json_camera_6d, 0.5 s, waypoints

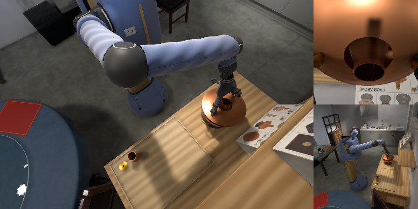R 394 -5 817, 30 63 71, 79 -59 18, 152, tips 0 -96 173, 15 95 175, -15 98 173. Base. Camera 978, -8 -41 -91
{"arm": {"position": [0.394, -0.005, 0.817], "rotation": [-0.532, -0.510, 0.676, 0.790, -0.586, 0.180], "gripper": 0.152, "thumb": [0.000, -0.096, 0.173], "index": [0.015, 0.095, 0.175], "middle": [-0.015, 0.098, 0.173]}, "base": [0.000, 0.000, 0.000]}

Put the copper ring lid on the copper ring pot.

{"arm": {"position": [0.395, -0.002, 0.824], "rotation": [-0.532, -0.509, 0.676, 0.790, -0.587, 0.179], "gripper": 0.152, "thumb": [0.000, -0.078, 0.180], "index": [0.015, 0.084, 0.179], "middle": [-0.015, 0.079, 0.180]}, "base": [0.000, 0.000, 0.000]}
